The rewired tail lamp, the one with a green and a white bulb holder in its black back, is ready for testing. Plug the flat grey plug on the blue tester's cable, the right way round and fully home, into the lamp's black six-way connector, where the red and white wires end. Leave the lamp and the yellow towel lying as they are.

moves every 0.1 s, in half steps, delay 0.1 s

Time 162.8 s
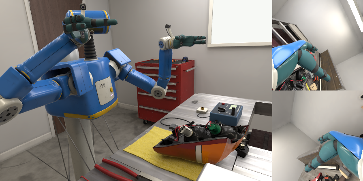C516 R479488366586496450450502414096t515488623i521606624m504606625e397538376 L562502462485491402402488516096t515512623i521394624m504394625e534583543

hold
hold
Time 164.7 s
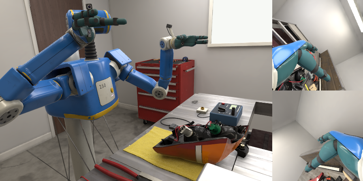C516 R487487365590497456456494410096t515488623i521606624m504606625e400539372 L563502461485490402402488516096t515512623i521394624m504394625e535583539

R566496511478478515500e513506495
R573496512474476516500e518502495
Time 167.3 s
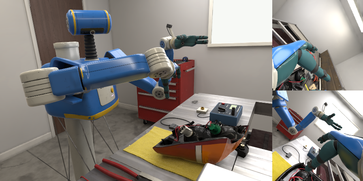C516 R533548427518589543543454577096t515488623i521606624m504606625e437525370 L563502461485490402402488516096t515512623i521394624m504394625e535583539

R457536472463480531500
R461526470467484530500
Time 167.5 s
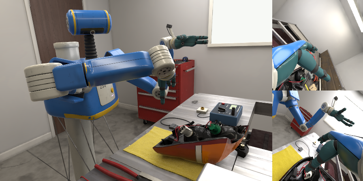C516 R527554424504595531540470586096t515488623i521606624m504606625e439523371 L563502461485490402402488516096t515512623i521394624m504394625e535583539

R465518471471486526500
R469512469474490523500e516480509
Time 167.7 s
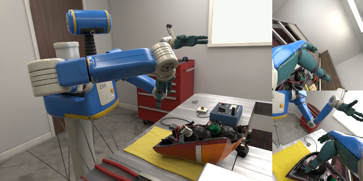C516 R523557420492598519537486592096t515488623i521606624m504606625e441521372 L563502461485490402402488516096t515512623i521394624m504394625e535583539

R475508473477494519500e514482508
R479502480482494515500e511486506
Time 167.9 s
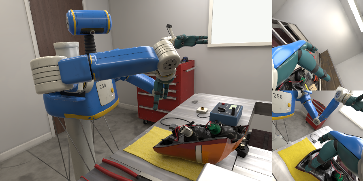C516 R519559416483598509534497594096t515488623i521606624m504606625e442519373 L563502461485490402402488516096t515512623i521394624m504394625e536583539

R484500487487496511500e510490505
R491498493492498507500
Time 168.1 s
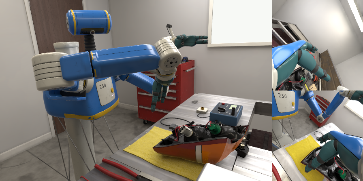C516 R517560413477597502532506594096t515488623i521606624m504606625e443517374 L563502461485490402402488516096t515512623i521394624m504394625e536583539

R495498498
hold
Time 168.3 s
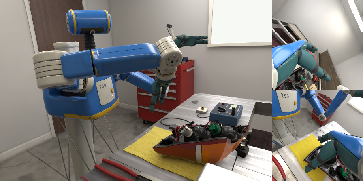C516 R515560412474597499531510594096t515488623i521606624m504606625e444516374 L563502461485490402402488516096t515512623i521394624m504394625e535582539

hold
hold
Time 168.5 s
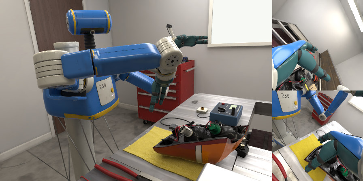C516 R515560412474596498531510594096t515488623i521606624m504606625e444516374 L563502461485490402402488516096t515512623i521394624m504394625e535583539

hold
R499496503
R498494505
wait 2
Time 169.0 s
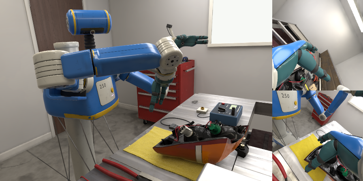C516 R515560412474596498531510594096t515488623i521606624m504606625e444516374 L563502461485490402402488516096t515512623i521394624m504394625e535583539

hold
R501498502 L497510503508502493500
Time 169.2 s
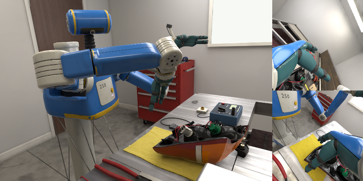C516 R515559412474596498531510594096t515488623i521606624m504606625e444516374 L563502461485490402402488516096t515512623i521394624m504394625e535583539

R503500501t500501500i500499500 L496526501518504485500t500499500
R504502500m500499500 L494538502524504478500t500494501i500504501m500502500
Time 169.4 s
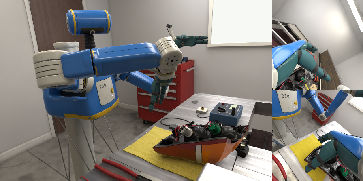C516 R515559412474596498531510594096t515488623i521606624m504606625e444516374 L563503460484493402402490517096t515512623i521394624m504394625e536583540

R506504500i500498501m500499500 L493546503529506474500t500497501i500503501m500503500
R506504500t500501501m500497500 L493554503535506469500m500503500
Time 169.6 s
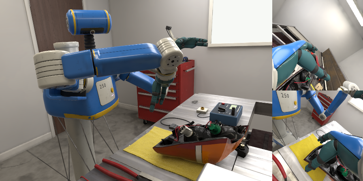C516 R516560412474596498531510594096t515489623i521604624m504606625e444516374 L562508460482503402402496518096t515510624i521395625m504394625e536583543

R506504500t500503501i500497501m500496500 L492560501538508466500t500499500i500501500m500503500
R506504500 L490562502539510463500t500499500
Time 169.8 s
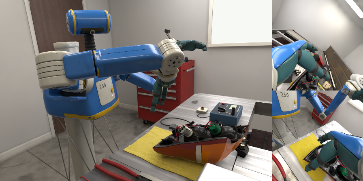C516 R517561411474596498531510594096t515489623i521604625m504604625e445517374 L561516460481521404402507520096t515509624i521397625m504397625e537582551

R508504499t500504501i500497500m500496500 L488562502539512463500t500497500i500503500m500504500
R510506498t500507502i500494501 L485562506539516463500t500494501i500504501m500502500
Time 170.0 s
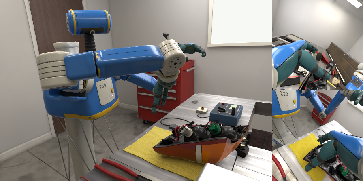C516 R518562411474596498531510594096t515491624i521602625m504602625e446517374 L561522460482534408404514524094t515507624i521399625m504398625e537582553

R510506498t500504500i500497500m500496500 L485560510538518464500t500496500i500504500m500504500
R510506498t500508502i500495501 L485558512536520465500t500491501i500505501
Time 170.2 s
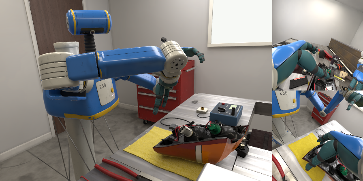C516 R519562410474596498531510594092t515493625i521599626m504600625e447518374 L559530461482549415408523532090t515505624i521400625m504400625e537580558

R510508498t500500499i500499499m500497500 L484556515534524466500t500498500i500502500m500505500
R510508498t500501500i500498500 L483556517534528466500t500495500i500502500m500503500
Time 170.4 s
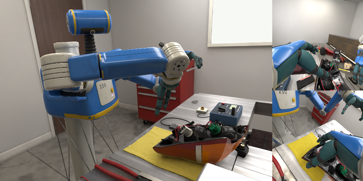C516 R520563410474596499531510594086t515497625i521597626m504598625e448518375 L558537462484562424414530542084t515502625i521404626m504402625e537579562

R510508498t500510501i500493501m500495500 L482554520534528466500t500488500i500508500m500505500
R510508498t500501499i500499500m500497500 L481552522531530464500t500500499i500502499m500503500
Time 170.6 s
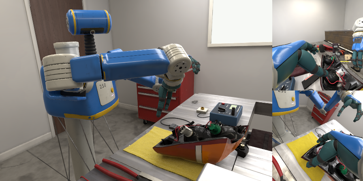C516 R521565410474596499531510594084t515498625i521595626m504597625e449519375 L556544464486574434423534555080t515500625i521405626m504404625e537578566

R510508498t500504500i500496500m500497500 L481552524529532465500t500497500i500501500m500503500
R510506498t500496498i500501499 L482550526528534468500t500489500i500507500m500507500
